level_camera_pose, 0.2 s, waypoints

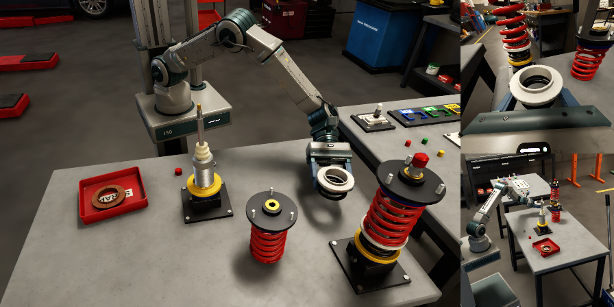R 267 532 544, -4 37 -93, -100 -1 3, 75. Base. Camera 618, 0 62 79, 100 0 0
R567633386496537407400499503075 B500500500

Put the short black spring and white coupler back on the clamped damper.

R567623386496537407400499503064
